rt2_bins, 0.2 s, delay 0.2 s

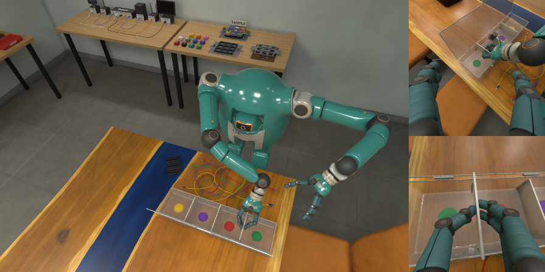R 557 128 826, 66 -12 -74, -6 -99 11, 0, tips 0 -7 145, 12 7 146, -12 7 146. L 467 309 1036, 46 -54 -70, -77 -64 -1, 126, tips 0 75 145, 12 -74 147, -12 -74 147. Base. Camera 1056 182 2017, -60 -28 -75, -37 93 -4

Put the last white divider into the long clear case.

0 128 127 124 128 128 128 255 128 128 128 128 128 128 128 128 128 128 128 128 128 128 128 0 128 128 128 128 128 128 128 128 128 128 128 128
